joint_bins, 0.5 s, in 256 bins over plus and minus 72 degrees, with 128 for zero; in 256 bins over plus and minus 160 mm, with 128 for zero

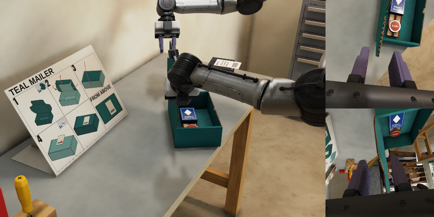R joints 52 9 -38 46 73 -88 -89, 631 -78 237, -19 61 -77, -96 -29 0, 36. L joints 26 50 -35 92 86 -66 -57, 516 299 235, 18 -60 -78, -96 -29 0, 36. Torso joints 600. Base. Camera 349 1280 778, 19 -84 -50, -98 -22 1

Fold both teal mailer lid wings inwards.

126 121 126 118 125 136 123 97 129 119 124 120 122 132 126 97 128 128 128 128
